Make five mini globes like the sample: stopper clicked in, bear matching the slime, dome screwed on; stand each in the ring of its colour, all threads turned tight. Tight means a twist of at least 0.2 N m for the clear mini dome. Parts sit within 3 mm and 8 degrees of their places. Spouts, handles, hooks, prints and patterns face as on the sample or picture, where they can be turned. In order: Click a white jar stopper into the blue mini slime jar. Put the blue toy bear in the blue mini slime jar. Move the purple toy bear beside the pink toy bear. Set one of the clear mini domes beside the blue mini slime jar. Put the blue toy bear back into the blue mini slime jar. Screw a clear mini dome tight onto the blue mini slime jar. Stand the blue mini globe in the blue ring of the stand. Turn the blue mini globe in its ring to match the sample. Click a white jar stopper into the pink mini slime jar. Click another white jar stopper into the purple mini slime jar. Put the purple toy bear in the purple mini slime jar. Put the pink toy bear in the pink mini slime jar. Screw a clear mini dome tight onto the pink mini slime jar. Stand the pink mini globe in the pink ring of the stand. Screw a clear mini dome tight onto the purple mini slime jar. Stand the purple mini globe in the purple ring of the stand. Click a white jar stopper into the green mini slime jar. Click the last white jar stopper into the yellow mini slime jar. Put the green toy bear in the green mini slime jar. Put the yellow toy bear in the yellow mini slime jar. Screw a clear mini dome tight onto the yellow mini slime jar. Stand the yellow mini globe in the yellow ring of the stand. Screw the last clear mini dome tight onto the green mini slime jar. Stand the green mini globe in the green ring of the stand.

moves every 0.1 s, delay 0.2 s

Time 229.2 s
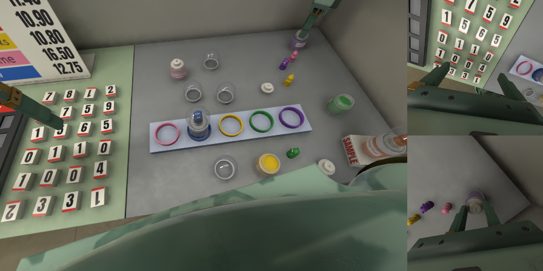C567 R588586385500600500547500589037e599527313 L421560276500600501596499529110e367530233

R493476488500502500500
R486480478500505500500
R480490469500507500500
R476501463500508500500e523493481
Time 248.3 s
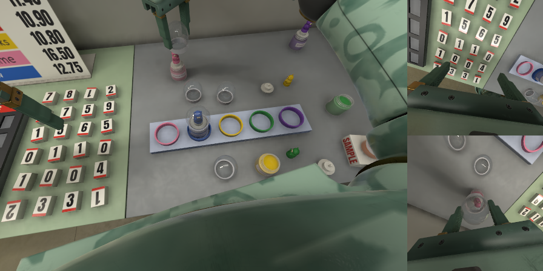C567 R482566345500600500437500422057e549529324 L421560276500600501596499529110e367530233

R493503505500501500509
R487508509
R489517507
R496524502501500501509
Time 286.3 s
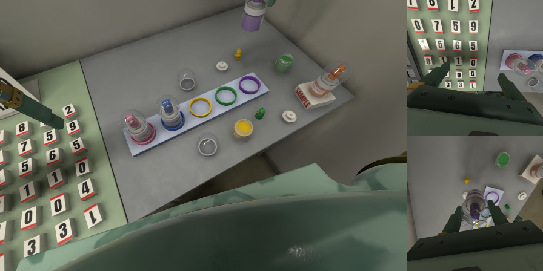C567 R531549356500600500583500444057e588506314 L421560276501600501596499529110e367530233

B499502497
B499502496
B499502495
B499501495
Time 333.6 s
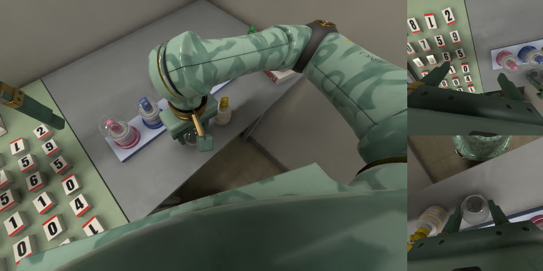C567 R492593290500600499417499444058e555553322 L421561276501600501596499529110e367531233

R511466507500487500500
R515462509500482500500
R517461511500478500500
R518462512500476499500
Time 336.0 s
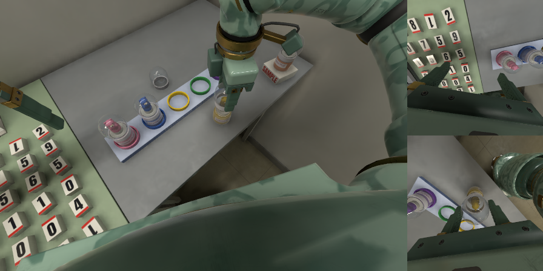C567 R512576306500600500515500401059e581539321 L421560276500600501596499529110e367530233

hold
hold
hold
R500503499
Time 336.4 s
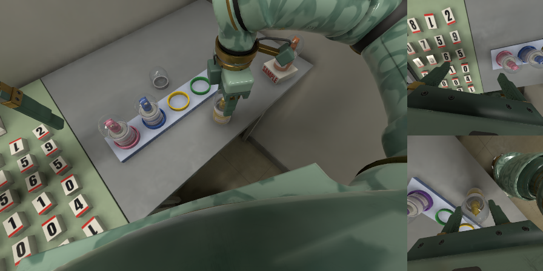C567 R512581306500600500515500401059e581542321 L421560276500600501596499529110e367530233

R500505499
R500506499
R500504499
R500503499
R500502500
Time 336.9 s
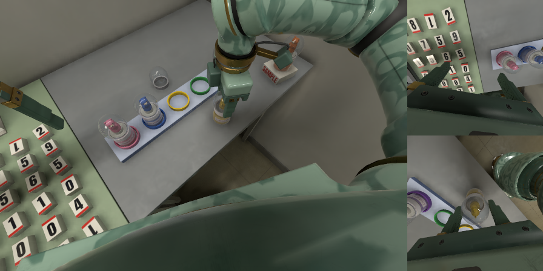C567 R512582306500600500515500401059e581544320 L421560276501600501596499529110e367530233

hold
R501502499500500500509
hold
hold
hold
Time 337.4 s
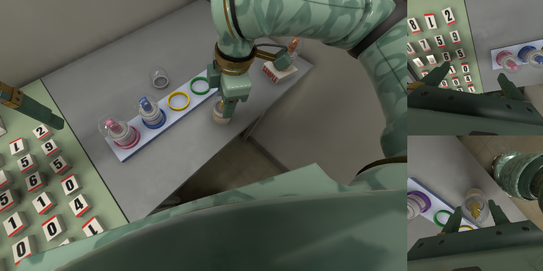C567 R512583306500600500516500401060e581544320 L421560276501600501596499529110e367530233

hold
R500501499500500500490
R500501499500501500500
R500502499499508500500
R500504500499518500500
R501504500500534500500
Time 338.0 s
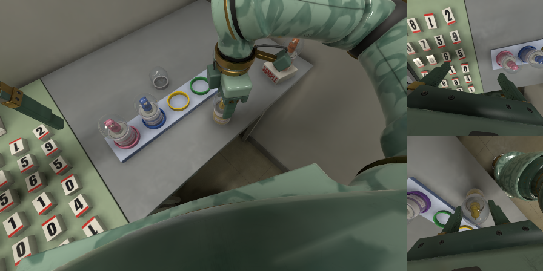C567 R512583306500600500515500401059e581544320 L421560276500600501596499529110e367530233

R501504499499548500500
R501504499499556500500e503487500
R501504499499557500500e502488500
R501504499499557500500
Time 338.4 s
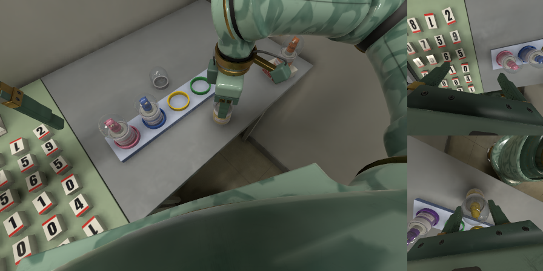C567 R512583307500600500471500404058e583540321 L421560276501600501596499529110e367530233

R501504499499558500500
R501504499499558500500
R500504499499557500500
R500504499499557500500
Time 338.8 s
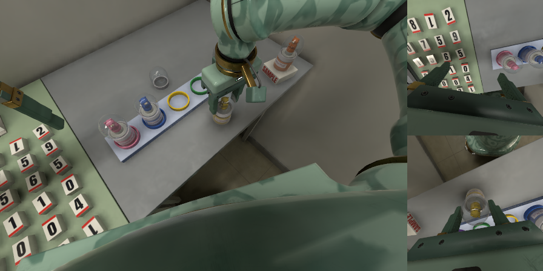C567 R512583307500600500410500456058e583533321 L421560276500600501596499529110e367530233

R500504499499558500500
R500504499499558500500
R500504499500558500500
R500504499500557500500
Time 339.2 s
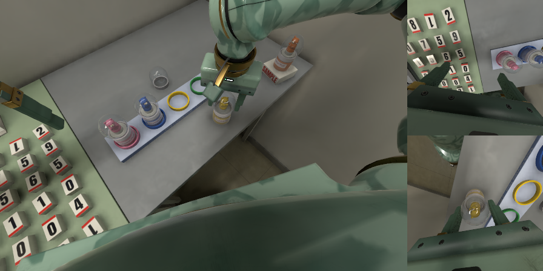C567 R512584307500600500406500535058e583525321 L421560276500600501596499529110e367530233

R500504499500557500500e499491499
R500504499500558500500e499491499
R500504499500558500500e498486498
R500504499500557500500
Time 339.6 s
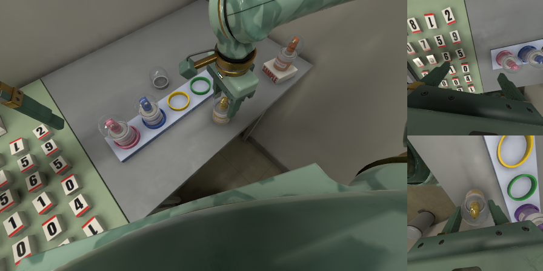C567 R512584307500600500452500588058e583519320 L421560276500600501596499529110e367530233

R500504499500557500500
R500504499500558500500
R500504499500558500500
R500504500500558500500
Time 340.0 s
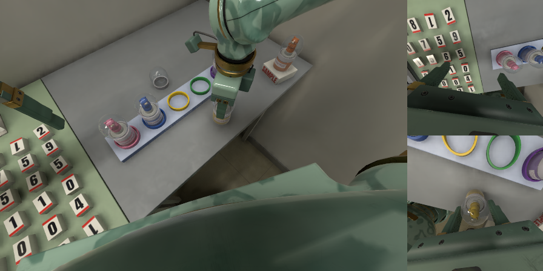C567 R512584307500600500541500591058e582513319 L421560276500600501596499529110e367531233

R500504500499557500500
R500505500499557500500
R501505500500558500500
R501505500500558500500
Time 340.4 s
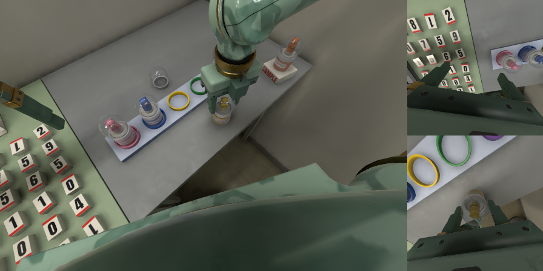C567 R512584307500600500595500532058e580505317 L421560276500600501596499529110e367531233

R501505500500554500500
R501504499499535500500
hold
R501504499500503500500
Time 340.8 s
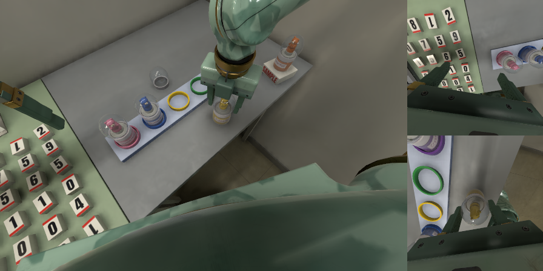C567 R512584307500600500592500462058e577497314 L421560276500600501596499529110e367531233

hold
hold
R501499500500499500500
R500493500500496500500
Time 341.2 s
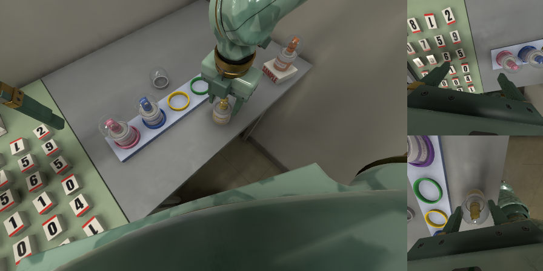C567 R512584307500600500582500443058e576496313 L421560276501600501596499529110e367530233

R498486501500488500500
R495482501500477500500
R492485502500465500500
R490489503500455500500
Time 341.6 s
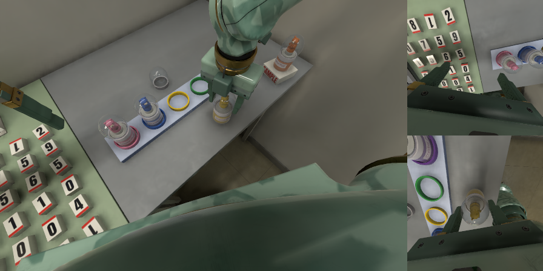C567 R512583306500600500585500447058e577495312 L421560276500600501596499529110e367530233

R489492504500450500500
R489492503500449500500
R489493503500449500500
R489493503500449500500
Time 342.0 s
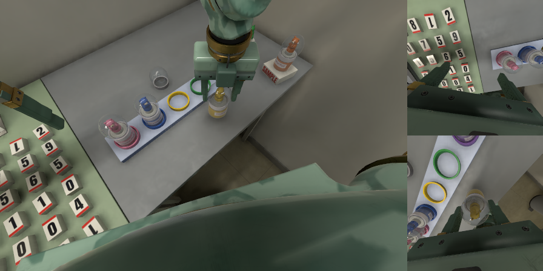C567 R508577308500600500600500508058e577499315 L421560276500600501596499529110e367530233

R489494504500449500500
R489494504500448500500
R489494503500448501500
R490494503501449501500
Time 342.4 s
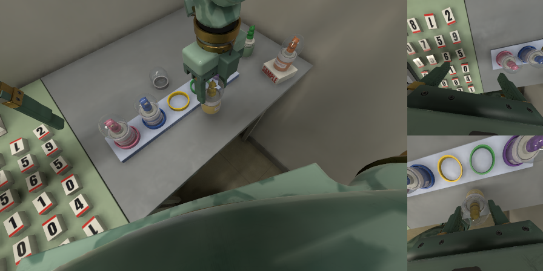C567 R504574310500600499568500573058e574505318 L421560276500600501596499529110e367530233

R490495503501449500500e492521508
R489496503500449500500e488520507
R489497503500448500500e487519506
R489497504501448500500e489520506
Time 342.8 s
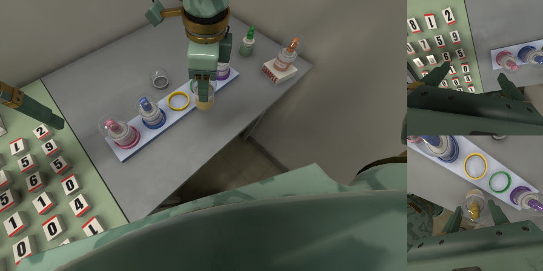C567 R499571311500600500501500600058e571512321 L421560276500600501596499529110e367530233

R489499504501448500500e487520505
R489500504500449500500e487521504
R489500503500449500500
R489501503500448500500
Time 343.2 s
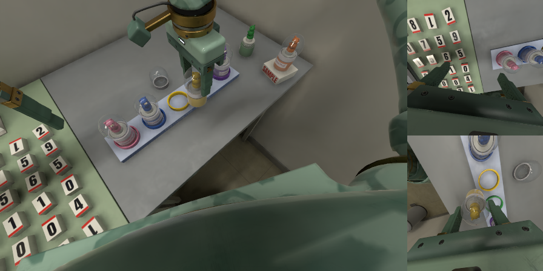C567 R494571313500600500432500573058e566520323 L421560276500600501596499529110e367530233

R489501503500448500500
R489501503500449501500
R489501503500449501500e485524500
R490501504501448500500e485523500
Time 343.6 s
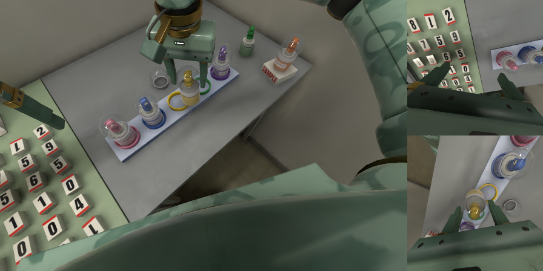C567 R490571315501600499400501507058e560529325 L421561276500600501596499529110e367531233

R490502503501448500500e486515499
R489502503500449500500e489507499
R489503503500451500500e490503499
R490504502500454501500e491507499
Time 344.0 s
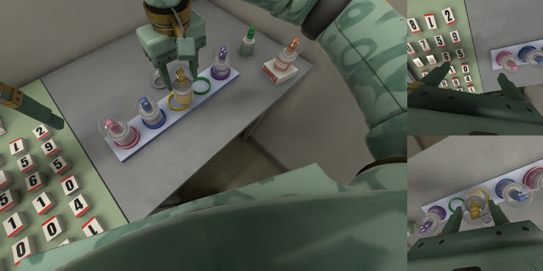C567 R486572316500600500416500445058e554537325 L421560276500600501596499529110e367530233

R493504502500465501500e494506499
R496502501500477500500e496502499
R498501500500488500500e498500499
hold
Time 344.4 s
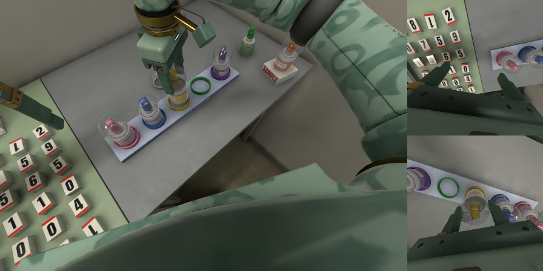C567 R481574317500600499474499403058e550540324 L421560276500600501596499529110e367530233

hold
hold
R500503500
R500509499501500500500
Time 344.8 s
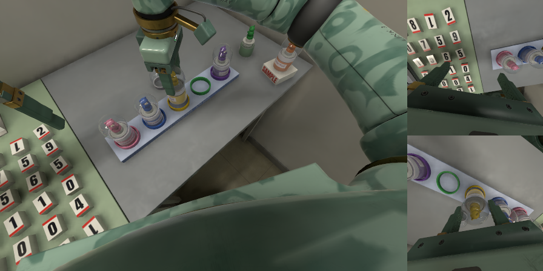C567 R480575318500600499485499401058e549540324 L421561276501600501596499529110e367531233

R500512499
R500511499
R500508500
R500506499
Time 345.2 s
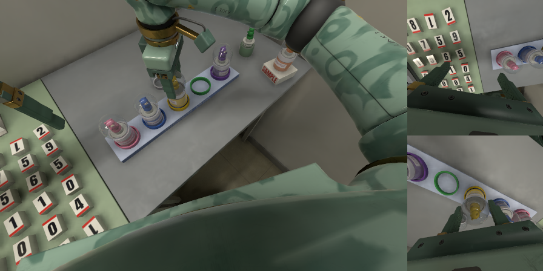C567 R480579318500600500485500401058e549543324 L421561276501600501596499529110e367531233

hold
hold
R501501500500501500500
R501504500500508500500
R501507500500518500500
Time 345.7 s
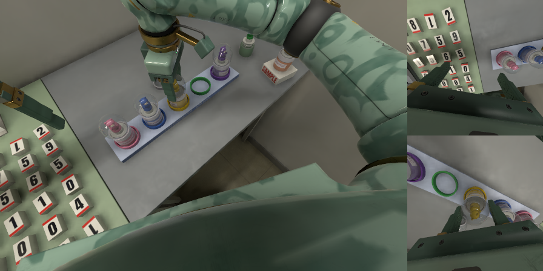C567 R480581318500600500485500401058e549545323 L421561276500600501596499529110e367531233

R501508499500534500500
R501508499499548499500
R501508499499555499500
R501508499499557499500
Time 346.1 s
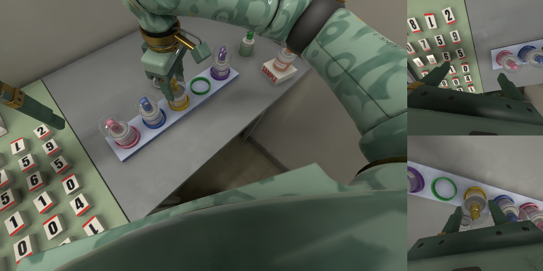C567 R480581318499600500460500408058e550543324 L421561276500600501596499529110e367531233

R501508499499558500500
R500508499499558500500
R500507499499558499500
R500507499499557499500
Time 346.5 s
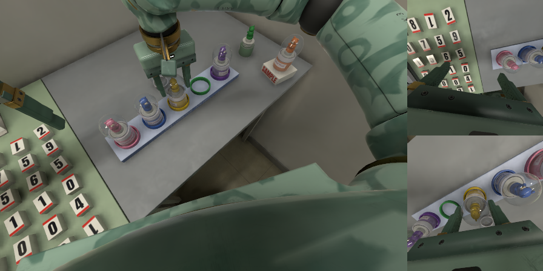C567 R480581318500600500406500465058e552534325 L421561276500600501596499529110e367531233

R500507499500557500500
R501508499500558500500
R500508499499558499500
R500507499499557499500
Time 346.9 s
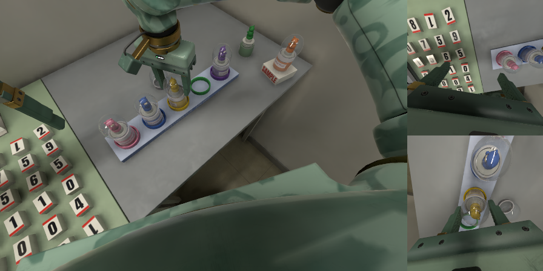C567 R480581318500600500410500544058e552524324 L421561276500600501596499529110e367531233

R500508499500557500500
R500508499500558500500
R500507499499558500500
R500508499499556499500
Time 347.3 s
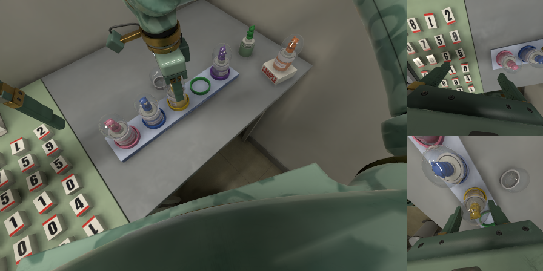C567 R480581318500600500462500592058e552515323 L421561276500600501596499529110e367531233

R500508499499549499500
R500507499499541500500
R500507499499536500500
R500508499499535500500
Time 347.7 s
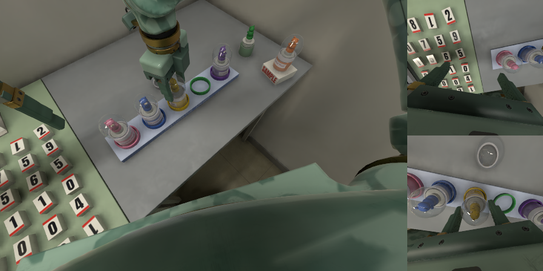C567 R480581318500600501547499588058e550507320 L421561276500600501596499529110e367531233

R500508499499535500500
R500508499499534500500
R501507499499527500500
R501507499499519500500
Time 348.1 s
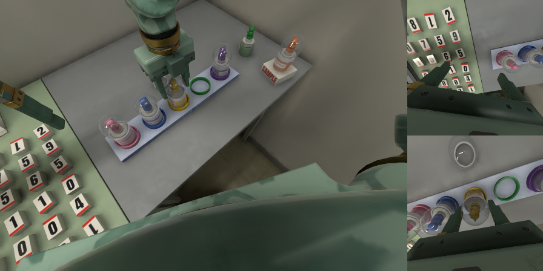C567 R480581318500600500583500555058e548502318 L421560276500600501596499529110e367531234

R500500500500494500500
hold
hold
hold
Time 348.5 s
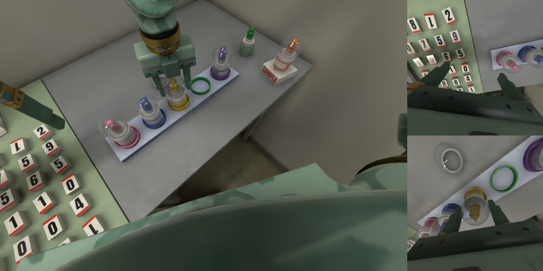C567 R480581318500600500593500538058e547499317 L421561276501600501596499529110e367531233

hold
R501499500500485500500
R501498500500469500500
R501498500500457500500
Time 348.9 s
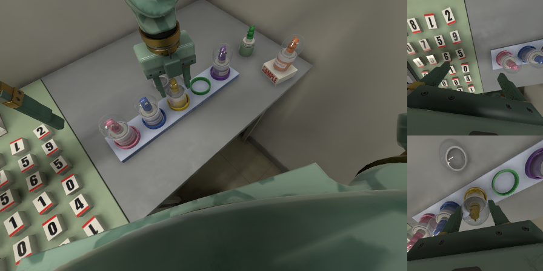C567 R480581318500600500590500543058e548500317 L421560276500600501596499529110e367530233

R501499499500452500500
R501500500500450500500
R500500500500450500500
R500500500500450500500
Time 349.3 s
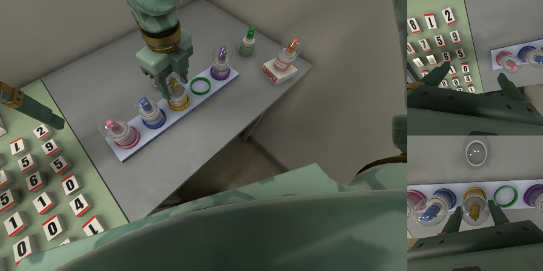C567 R480581318500600500554500584058e550506320 L421560276501600501596499529110e367531233

R500500500500449500500
R500499499500449500500
R500499499500450500500
R500500500501455500500
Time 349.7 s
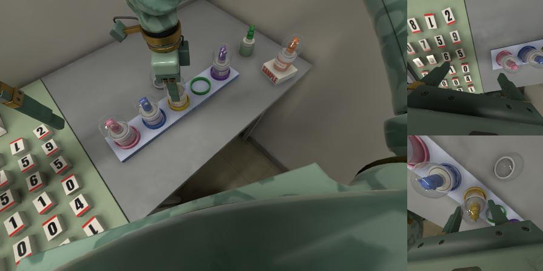C567 R480581318500600500493500600058e552515323 L421560276501600501596499529110e367531233

R500500500501462500500
R500501500500477500500
R500501499
hold
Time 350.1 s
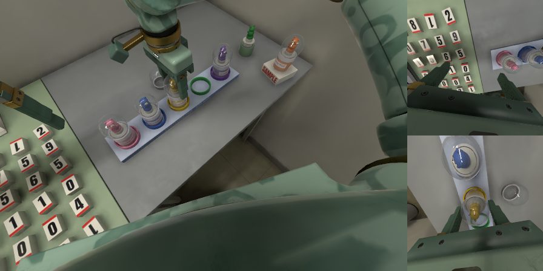C567 R480581318500600500431500573058e553522324 L421560276501600501596499529110e367531233

hold
hold
R500500499500500500519
hold
hold
